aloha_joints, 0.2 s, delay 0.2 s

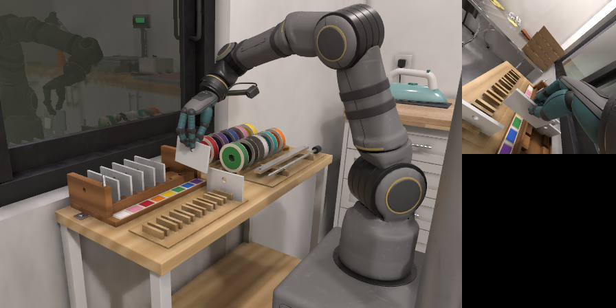R joints -46 16 -63 99 61 89 -111, 436 84 103, 2 18 -98, 11 98 18, 1, tips 13 31 104, 18 44 106, 3 45 105. Torso joints 424. Base. Camera -76 667 322, 55 -78 -30, -81 -58 2
[-0.807, 0.278, -1.098, 1.736, 1.058, 1.549, -1.941, 0.01, 0.013, 0.031, 0.104, 0.018, 0.044, 0.106, 0.003, 0.045, 0.105, 0.424, 0.000, 0.000, 0.000]

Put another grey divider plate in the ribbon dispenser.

[-0.451, 0.645, -0.946, 1.491, 1.521, 1.654, -1.963, 0.00, 0.014, 0.044, 0.100, 0.017, 0.035, 0.102, 0.003, 0.042, 0.103, 0.424, 0.000, 0.000, 0.000]
